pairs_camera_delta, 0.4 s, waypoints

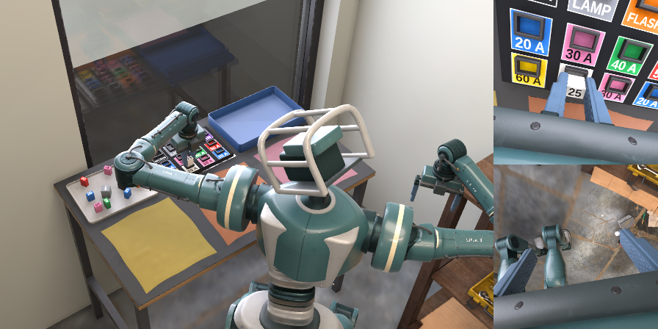R 564 113 1823, -4 71 70, 95 24 -19, 110. L -198 -17 2066, -4 71 71, 81 -40 44, 22. Base. Camera 1493, 3 -71 -70

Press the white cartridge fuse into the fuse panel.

R: position x=-1 y=-2 z=+1 rotation rx=-0.3 ry=-0.1 rz=-0.5 | L: position x=+0 y=+5 z=+5 rotation rx=-0.2 ry=+0.2 rz=-0.2 grip=-21 | base forward=+0 left=+0 turn_left=+0.0
